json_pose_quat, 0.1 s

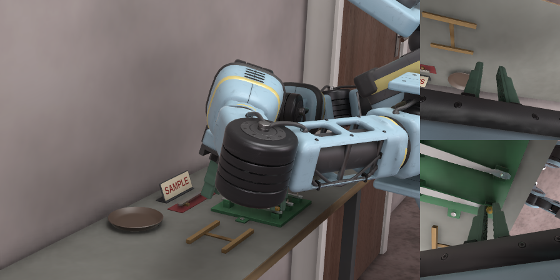R 395 55 39, 0 0 -100, -87 -49 0, 10. L 418 298 141, 29 4 -96, 0 100 4, 24. Base. Camera -168 1343 570, 48 -84 -27, -87 -50 3
{"right": {"position": [0.395, 0.055, 0.039], "rotation": [0.002, 0.864, -0.503, 0.002], "gripper": 0.010}, "left": {"position": [0.418, 0.298, 0.141], "rotation": [0.146, 0.003, 0.989, 0.020], "gripper": 0.024}, "base": [0.000, 0.000, 0.000]}

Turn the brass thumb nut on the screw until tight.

{"right": {"position": [0.395, 0.054, 0.038], "rotation": [0.002, 0.862, -0.507, 0.002], "gripper": 0.020}}
